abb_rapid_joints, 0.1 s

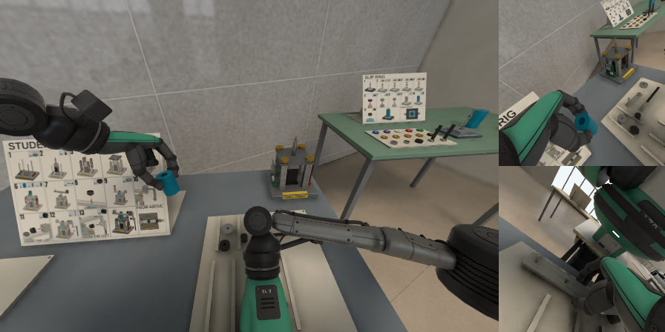R joints 82 22 -87 108 121 -102 -99, 249 -19 790, -27 -4 -96, -95 -15 27, 26, tips 15 26 125, 23 67 126, 6 68 125, -10 40 66, -21 39 59. L joints 84 85 -50 127 91 -68 39, 473 234 978, -3 -26 -97, -99 17 -1, 26, tips 15 -25 124, 23 -66 126, 7 -66 126, -10 -43 56, -22 -41 51. Torso joints 154. Base. Head 6 21. Camera 203 10 1210, 81 10 -57, 10 -99 -3
T_ROB_R: MoveAbsJ [81.8,22.4,-87.1,107.7,120.8,-101.7,-98.5], vmax, fine, tool0;
T_ROB_R: g_MoveTo 26.4;
T_ROB_R: Set_thumb [15.3,26.1,124.7];
T_ROB_R: Set_index [23.3,67.1,125.9];
T_ROB_R: Set_middle [5.9,67.9,125.3];
T_ROB_R: Set_ring [-9.8,40.0,65.8];
T_ROB_R: Set_little [-21.4,39.1,59.4];
T_ROB_L: MoveAbsJ [84.2,85.1,-50.4,127.4,90.7,-67.6,39.0], vmax, fine, tool0;
T_ROB_L: g_MoveTo 26.1;
T_ROB_L: Set_thumb [15.2,-25.1,124.1];
T_ROB_L: Set_index [22.9,-66.4,125.6];
T_ROB_L: Set_middle [6.8,-65.9,125.6];
T_ROB_L: Set_ring [-9.8,-42.9,55.9];
T_ROB_L: Set_little [-21.8,-41.4,50.8];
Set_torso [154.0];
Set_base [0.0,0.0,0.0];
Set_head [6.1,20.7];

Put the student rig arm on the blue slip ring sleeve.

T_ROB_R: MoveAbsJ [81.7,22.4,-87.1,107.7,120.8,-101.7,-98.6], vmax, fine, tool0;
T_ROB_R: g_MoveTo 10.0;
T_ROB_R: Set_thumb [15.8,31.6,122.7];
T_ROB_R: Set_index [23.3,63.7,125.7];
T_ROB_R: Set_middle [5.9,63.3,125.3];
T_ROB_R: Set_ring [-9.8,40.0,65.3];
T_ROB_R: Set_little [-21.2,39.1,59.5];
T_ROB_L: MoveAbsJ [84.2,85.0,-50.3,127.4,90.7,-67.7,39.0], vmax, fine, tool0;
T_ROB_L: g_MoveTo 11.3;
T_ROB_L: Set_thumb [16.7,-42.1,120.0];
T_ROB_L: Set_index [21.2,-54.2,122.2];
T_ROB_L: Set_middle [6.8,-60.4,123.9];
T_ROB_L: Set_ring [-9.9,-43.1,55.8];
T_ROB_L: Set_little [-21.1,-40.6,51.5];
